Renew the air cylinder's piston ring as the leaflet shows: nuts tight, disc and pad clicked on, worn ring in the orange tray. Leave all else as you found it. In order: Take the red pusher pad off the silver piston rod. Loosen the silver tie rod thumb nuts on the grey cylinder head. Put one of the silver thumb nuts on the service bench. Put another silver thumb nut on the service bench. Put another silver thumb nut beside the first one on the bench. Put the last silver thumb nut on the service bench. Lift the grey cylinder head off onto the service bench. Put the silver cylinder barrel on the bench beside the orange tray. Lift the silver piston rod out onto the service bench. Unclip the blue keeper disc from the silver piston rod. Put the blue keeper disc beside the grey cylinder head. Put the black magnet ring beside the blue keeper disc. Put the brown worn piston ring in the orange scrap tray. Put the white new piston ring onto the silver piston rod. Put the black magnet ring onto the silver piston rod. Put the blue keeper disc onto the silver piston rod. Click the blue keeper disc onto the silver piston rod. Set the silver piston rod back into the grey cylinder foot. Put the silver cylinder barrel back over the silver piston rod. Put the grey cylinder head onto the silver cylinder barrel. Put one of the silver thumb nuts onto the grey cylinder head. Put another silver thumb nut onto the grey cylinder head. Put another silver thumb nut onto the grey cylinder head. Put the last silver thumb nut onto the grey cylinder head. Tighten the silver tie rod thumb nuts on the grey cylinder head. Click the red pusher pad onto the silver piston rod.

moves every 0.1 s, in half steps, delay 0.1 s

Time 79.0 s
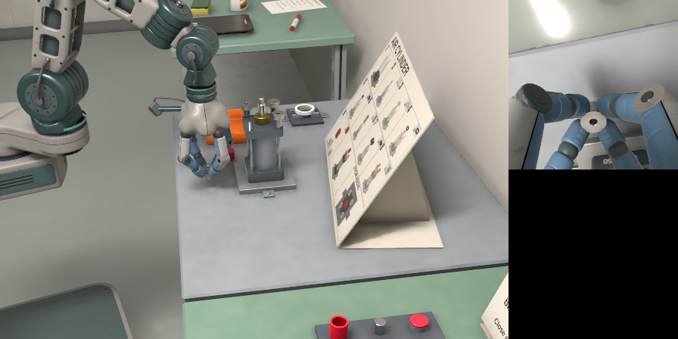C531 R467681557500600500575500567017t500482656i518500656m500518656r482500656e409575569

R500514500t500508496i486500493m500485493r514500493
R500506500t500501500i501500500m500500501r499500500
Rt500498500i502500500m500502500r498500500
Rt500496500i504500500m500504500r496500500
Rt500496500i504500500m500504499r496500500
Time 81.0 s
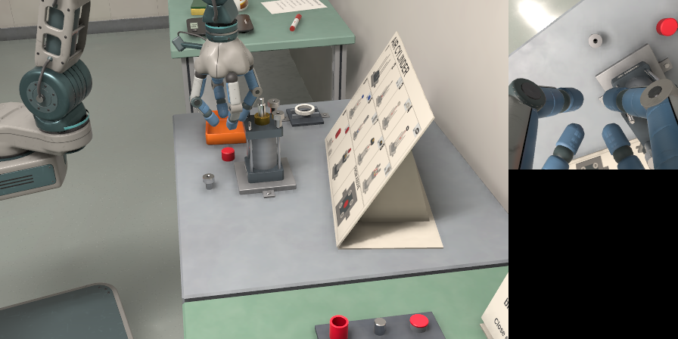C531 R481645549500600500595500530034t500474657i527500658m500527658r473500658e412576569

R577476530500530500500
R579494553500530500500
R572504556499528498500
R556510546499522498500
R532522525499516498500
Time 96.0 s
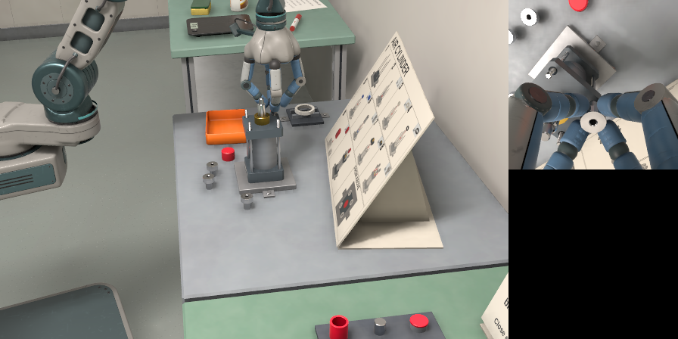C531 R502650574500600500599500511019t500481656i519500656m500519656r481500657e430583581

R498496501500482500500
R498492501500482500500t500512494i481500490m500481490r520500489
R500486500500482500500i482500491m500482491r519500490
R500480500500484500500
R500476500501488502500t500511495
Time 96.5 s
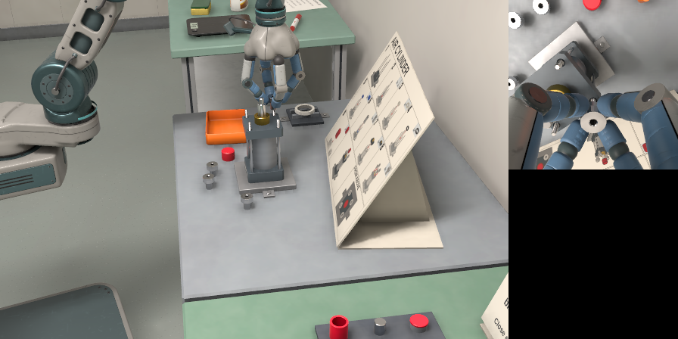C531 R502648574500600500596500528019t500481656i519500656m500519656r481500657e430583580

R503478505500490500500
R509486514500490500500
R519500535500488500500
R531520560500484500500
R538542573500478500500
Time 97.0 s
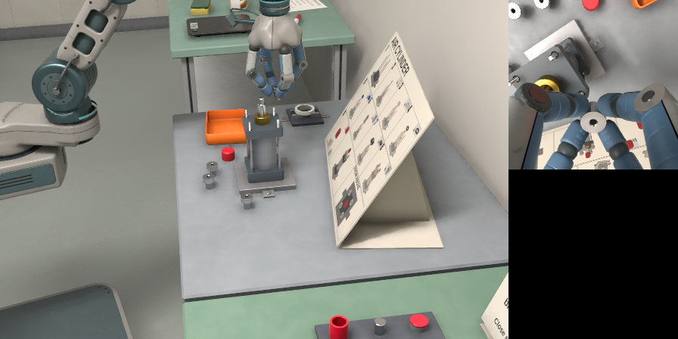C531 R505645579500600500592500538019t500481656i519500656m500519656r481500657e432585581

R537560571500476500500
R528578553500474500500t500512494i481500489m500481489r520500488
R519592531500476500500t500514493i478500488m500478488r523500487
R509600514499476498500t500516491i476500485m500475485r526500484
R504602505501476497500t500517491i474500484m500474484r527500483
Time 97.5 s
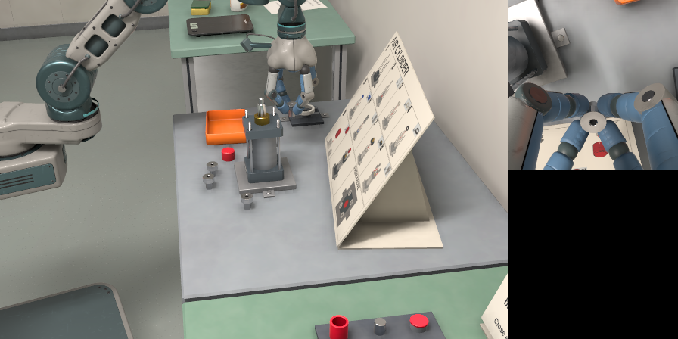C531 R513665593499600500582501558019t500481656i519500656m500519656r481500656e441592589

R500592500502482499500
R499570498502490499500t500516492
R499548498
R500528500499498498500
R500514500t500508496i487500493m500487493r514500493
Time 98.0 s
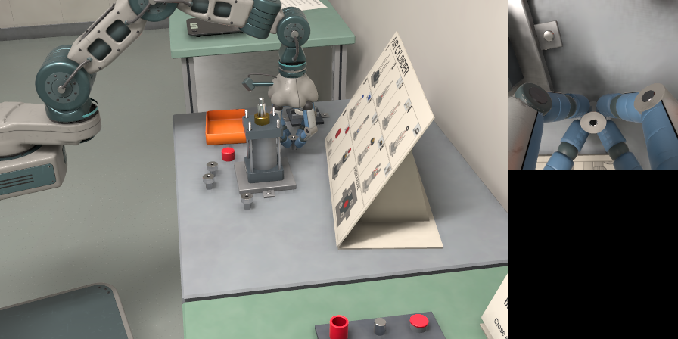C531 R513684593500600500574500567018t500482656i518500656m500519656r481500656e445596588

R498504501t500500499i499500500m500501500r499500500
R498502501t500498500i502500500m500502500r498500500
R500500500t500496500i504500500m500504500r496500500
hold
hold
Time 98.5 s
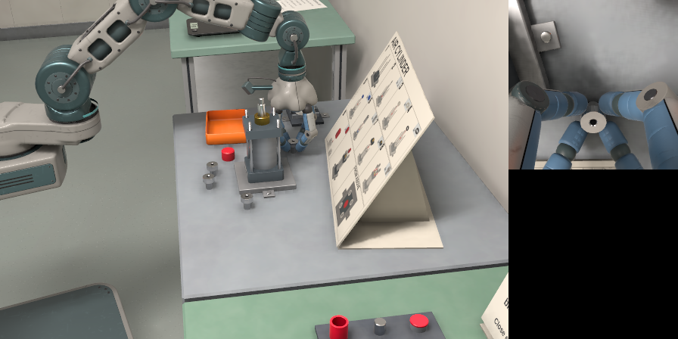C531 R513685593500600500574500567025t500478656i522500656m500522656r478500657e445596589

Rt500498500i502500500r498500500
R500496500t500498501i503500501m500502501r498500501
R500476500t500497501i503500501m500503501r497500501
R499452498500502500500t500493501i507500501m500507501r494500501
R499436498500508500500t500494501
R500432500500516500500t500494500i507500500m500506500r494500500
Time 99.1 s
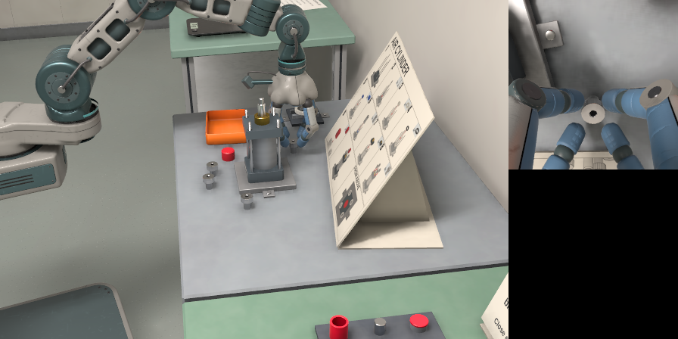C531 R513680593500600500574500567033t500474657i526500657m500526657r474500657e443595588

R501430502500518500500t500495500i506500500m500506500r494500500
R499430498501520502500t500494500i506500500m500506500r494500500
R497432493501520502500t500493500i507500500m500507500r493500500
R492436488500520500500t500494500i506500500m500506500r494500500
R486440480500520500500t500493500i507500500m500507500r492500500
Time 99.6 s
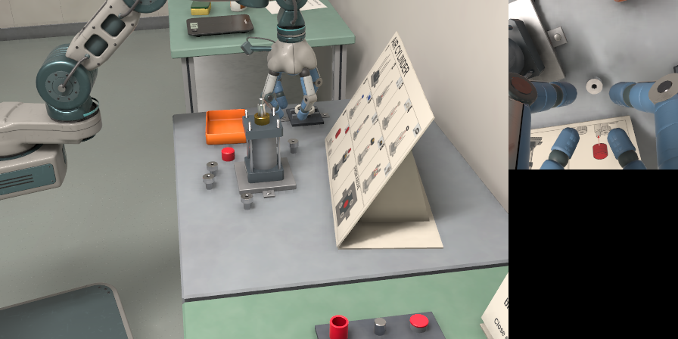C531 R513662592500600500584500554052t500464657i535500657m500535657r465500658e441591589

R481446469500522500500i506500500m500506500
R477454458501522502500t500493500i507500500m500507500r492500500
R471458450501522502500i506500500m500506500
R465462441498524501500t500493500i508500500m500508500r492500500
R460466435498524501500
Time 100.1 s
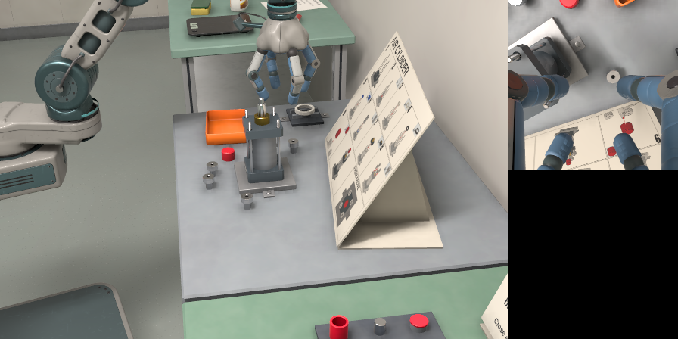C531 R507648583500600500593500536071t500454657i545500658m500545657r455500658e435586585

R458468431500524500500t500493500i508500500m500508500r492500500e463478465
R459474433501524502500
R468488449501520502500t500495500i505500500m500505500r495500500
R482510471500512500500
R492544488500506500500
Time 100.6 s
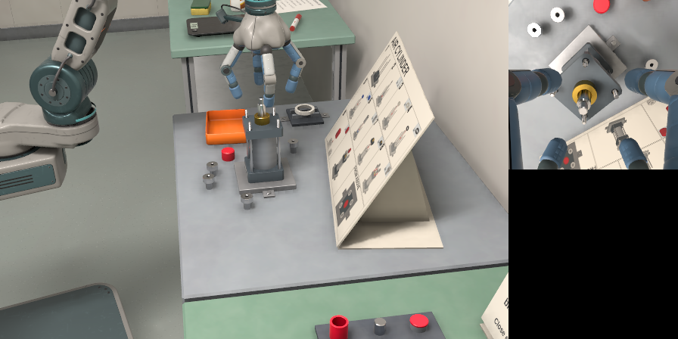C531 R497641567500600500599500515088t500446657i554500658m500554657r446500658e426581577

R498570496
R500576500
R501564502t500501500i499500500m500499500r501500500
R500540500t500505500i492500499m500492499r508500499
R499520498i495500500m500495500r505500500
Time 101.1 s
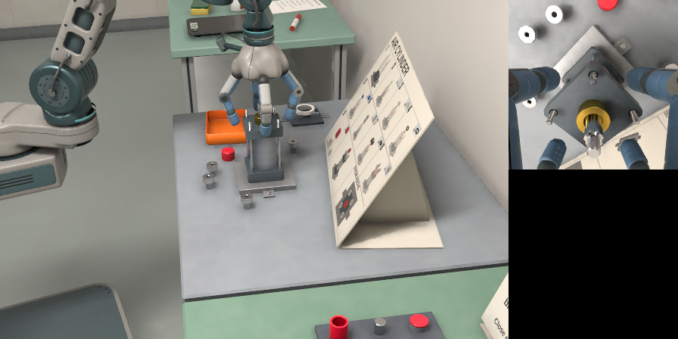C531 R496656566500600500599500513091t500445657i555500657m500555657r445500658e425581577

R499508498t500505500
R500504500t500509499i488500498m500488498r512500498
Rt500504500i496500500m500496500r505500500
Rt500504500i496500500m500496500r505500500
Rt500504499i493500499m500494499r507500499
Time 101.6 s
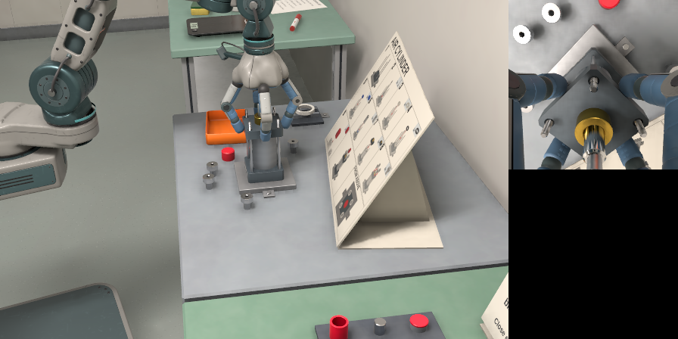C531 R496659565500600500599500513073t500454657i546500657m500546657r454500657e426581576

Rt500513497i479500495m500479495r520500495
Rt500521494i467500489m500467489r532500489
R500488500t500522493i466500487m500466488r534500487
R500468500m500467488
R501448502
R498436501
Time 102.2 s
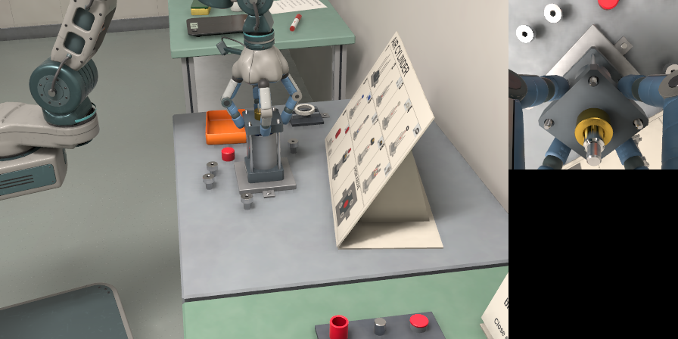C531 R496655565500600500599500513069t500456656i545500657m500544657r456500657e425581577

R499432498
R499432498
R501442497
R506456495
R519472480
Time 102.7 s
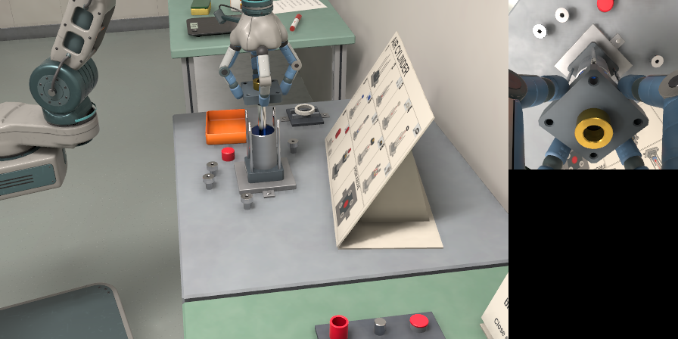C531 R496639565500600500599500513069t500456656i545500657m500544657r456500657e425580577

R535486458
R549500436
R555510425
R546528420
R530548419
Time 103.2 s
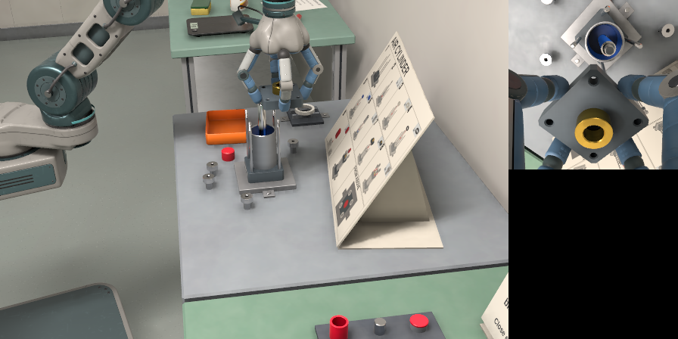C531 R507638551500600500599500513069t500456656i545500657m500544657r456500657e438591569

R513562425
R500572431
R493578439
R486582444
R484584448
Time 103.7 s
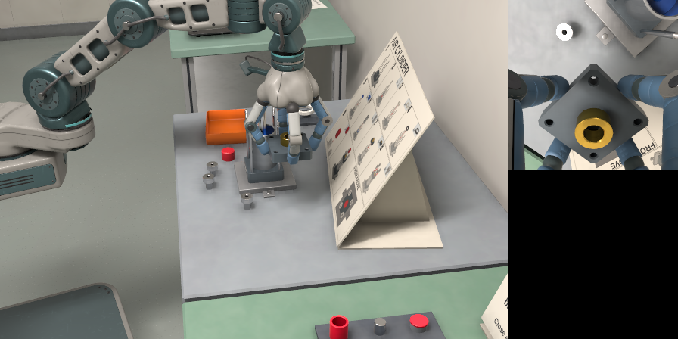C531 R508658532500600500599500513069t500456656i545500657m500544657r456500657e442599559

R482584449
R485578456
R490570469
R495562485
R497554495
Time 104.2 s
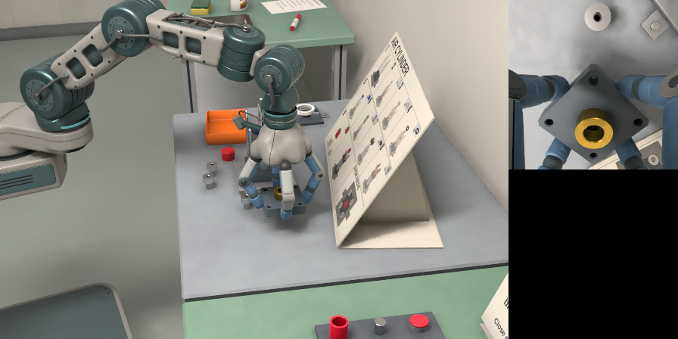C531 R504679521500600500599500513069t500456656i545500657m500544657r456500657e440600552

R497540499
R498524501
R500512500t500510497i482500495m500483495r517500495
R500506500t500501500i499500500m500501500r499500500
Rt500498500i502500500m500502500r498500500
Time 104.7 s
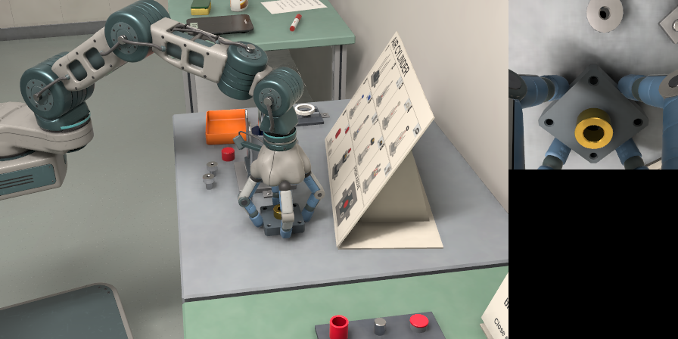C531 R504687521500600500599500513070t500455656i545500657m500545657r456500657e441603551

Rt500496500i504500500m500504500r496500500
Rt500491500i509500500m500509500r490500500
Rt500489500i510500500m500510500r489500500
Rt500493500i507500500m500507500r493500500
Rt500498500i503500500
R500496500
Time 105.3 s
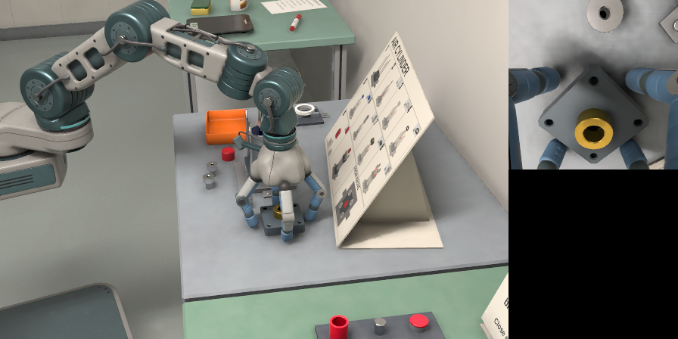C531 R504688521500600500599500513092t500444657i555500657m500555657r445500657e441603551

R500476500t500501500
R500452500t500501500i498500500m500498500r502500500
R498432501t500501500i499500500m500499500r501500500
R500422504
R506418522t500505501i493500500m500493500r507500500
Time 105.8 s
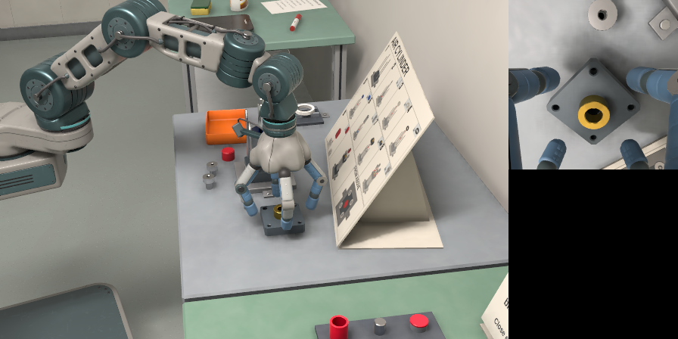C531 R504679521501600500599499513091t500445657i555500657m500555657r445500657e440600552

R513418540t500503500i497500500m500497500r503500500
R520416559t500505500i493500499m500493499r507500499
R521414566t500500501i499500500m500500501r501500500
R517416572t500504500i493500500m500493500r507500500
R510422575t500502501i499500501m500499501r501500501
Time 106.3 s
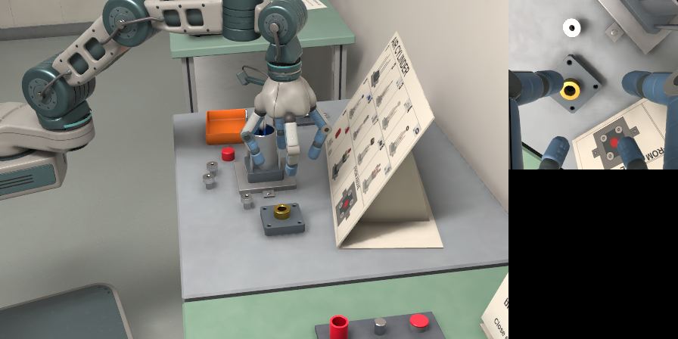C531 R508656532501600500599499513080t500450657i549500657m500549657r451500657e440598558

R496432584t500505499i493500499m500493499r507500499
R481444589t500501500i500500501m500500501r500500501
R459462589t500501500m500501500r499500500
R443484583i502500500m500501500r498500500e429430546
R443498570t500501500r499500500e432444538
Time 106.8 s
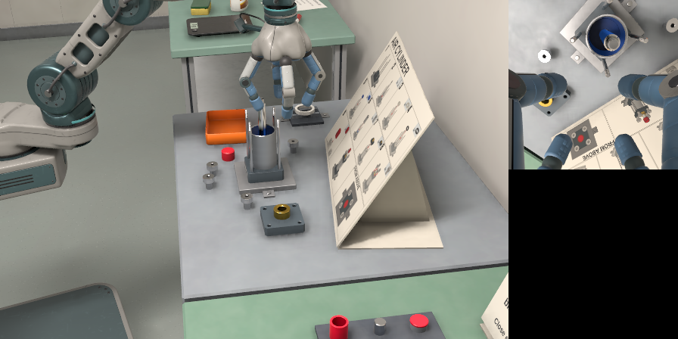C531 R505640554501600500599499513074t500453657i546500658m500546658r454500658e436589571

R456508552e450464531
R476530529
R492554511
R499580498
R502596499
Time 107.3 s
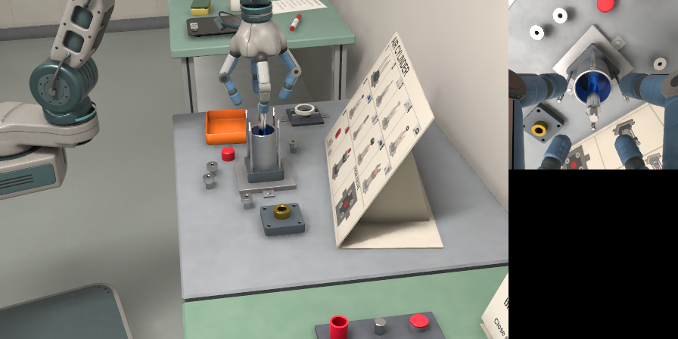C531 R496646566501600500599499513073t500454657i547500657m500546657r453500657e424580577

R500588500
R500566500
R500540500t500504499i494500499m500494499r507500499
R501522502t500505500i496500500m500496500r505500500
Rt500511500i489500500m500489500r512500500
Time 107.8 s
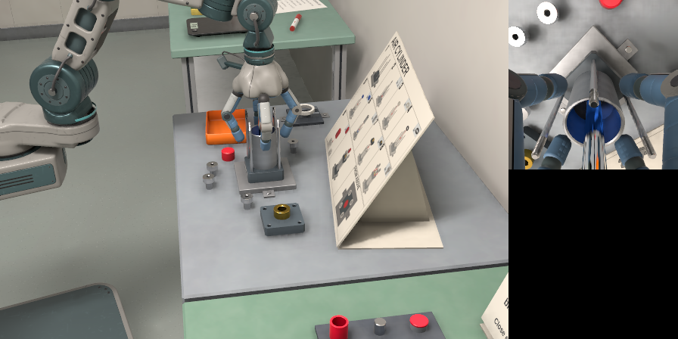C531 R496665566500600500599500513072t500454657i546500657m500545657r454500657e427582577

R500504500t500510501i490500501m500490501r510500501
Rt500502500i497500500m500497500r504500500
Rt500506498i490500497m500490497r511500496
Rt500511495i483500493m500482493r518500492
Rt500513495i480500492m500479492r521500491
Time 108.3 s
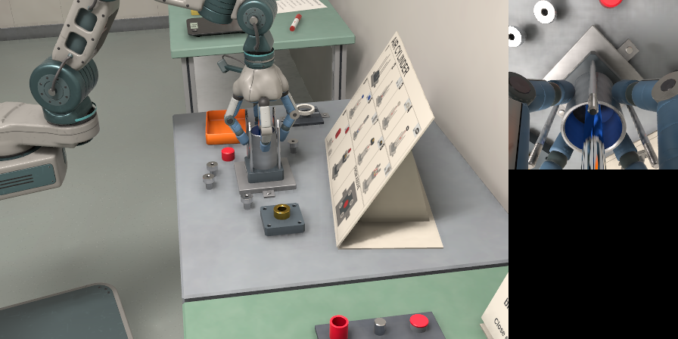C531 R496667566500600500599500513055t500463657i537500657m500537657r464500658e427582577

Ri481500493r520500493
Rr519500493
R499498498
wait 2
R500498500
hold
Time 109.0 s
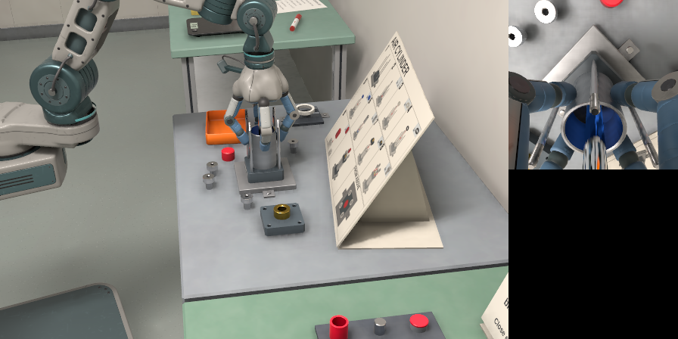C531 R496667565500600500599500513051t500465656i536500656m500535657r465500657e427582577

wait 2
R500480500
R500460500
R498448501
R498446501
R500436500
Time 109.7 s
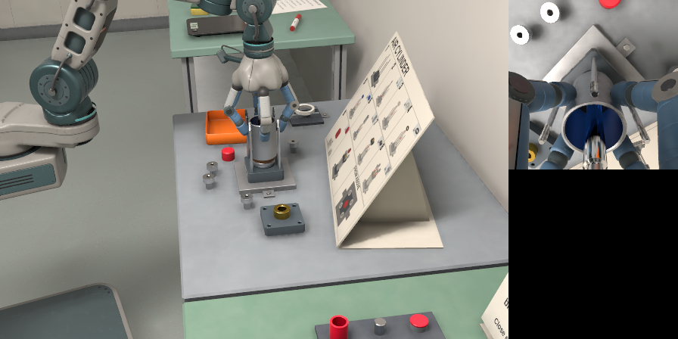C531 R496660565501600500599499513051t500465656i536500656m500535657r465500657e426581577

R500422500
R500410500
R500402500
R500406500
R501420502
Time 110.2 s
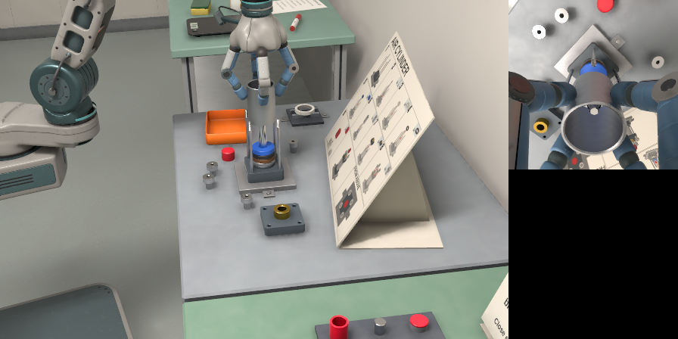C531 R496638565501600500599499513051t500465656i536500656m500535657r465500657e425580577

R509446509
R519472520
R538490542
R555502562
R550526576
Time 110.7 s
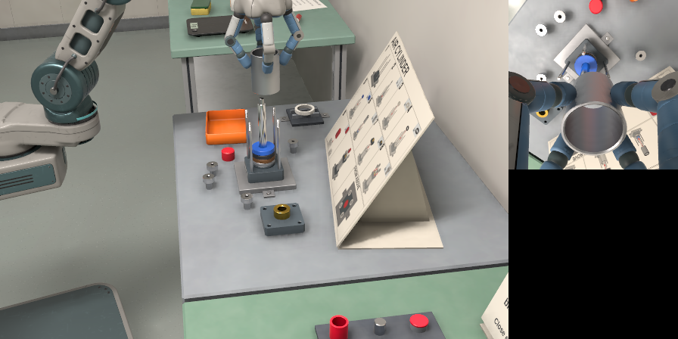C531 R500625570500600500599500512051t500465656i536500656m500535657r465500657e433585579

R536552578
R513570569
R497582562
R485588552
R479590548
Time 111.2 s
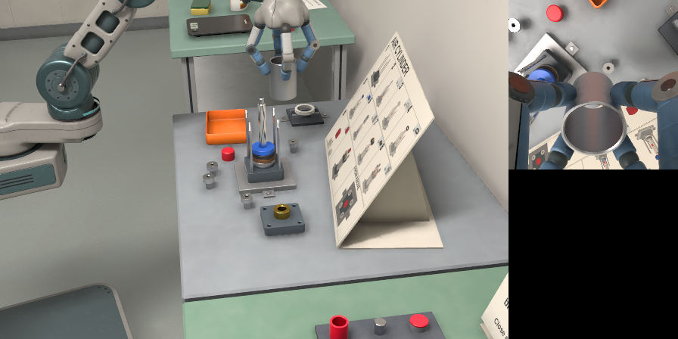C531 R508640588500600500599500512051t500465656i536500656m500535657r465500657e437588588

R478592546
R478590542
R481580534
R486568522
R494558510
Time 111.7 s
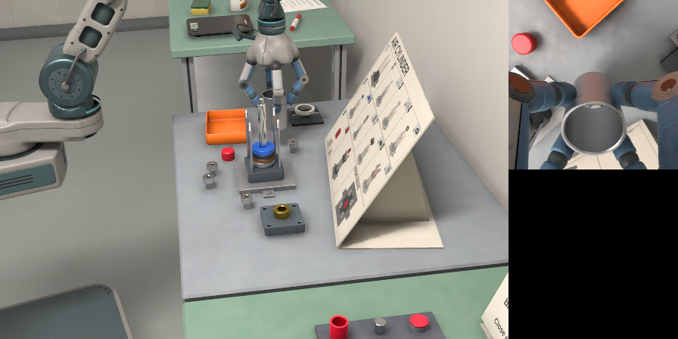C531 R502664600500600500599500513051t500465656i536500656m500535657r465500657e432584593

R499550503
R500536500
R500520500t500508497i486500495m500485494r514500495
R500508500t500503500i495500499m500495499r505500499
R500502500t500499500i501500500m500501500r499500500
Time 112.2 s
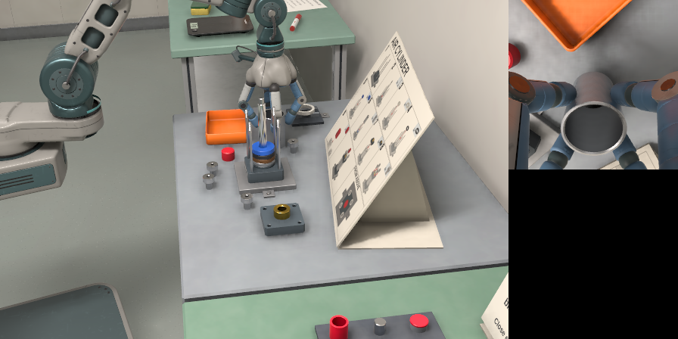C531 R502675601500600500599500513051t500465656i536500656m500535657r465500657e434586594

R498500501t500497500i503500500m500503500r497500500
R498500501t500495500i505500500m500505500r495500500
Rt500491500i510500500m500510500r490500500
Rt500492501i508500501
Rm500506501
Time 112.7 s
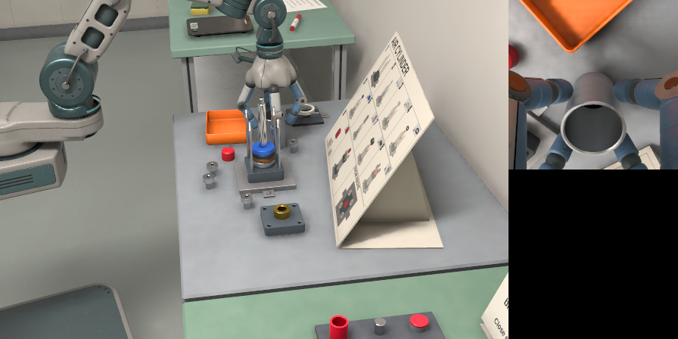C531 R502676601500600500599500513062t500459657i541500657m500541657r460500657e434586594

Rr498500500
R500486500e498500492
R500464500
R501446497t500502500i496500500m500496499r503500500
R501436497t500506499i491500498m500490498r509500499
